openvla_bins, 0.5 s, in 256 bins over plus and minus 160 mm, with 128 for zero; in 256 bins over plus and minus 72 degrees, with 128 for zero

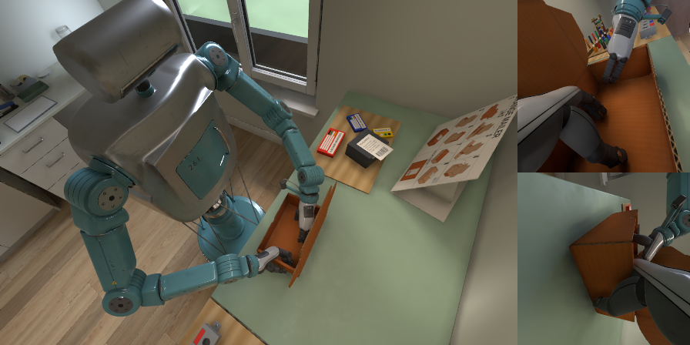R 88 331 798, 64 67 38, 56 -74 37, 5, tips 17 44 124, 21 62 124, 5 64 123. L 150 210 869, -8 58 81, -9 -82 57, 67, tips 17 -4 124, 21 -87 126, 5 -85 124. Base. Camera 1638, -15 -53 -84

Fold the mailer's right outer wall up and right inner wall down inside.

128 128 128 128 128 128 0 128 129 128 128 126 127 128 127 128 128 128 128 128 128 128 176 128 128 128 128 128 128 128 128 128 129 128 128
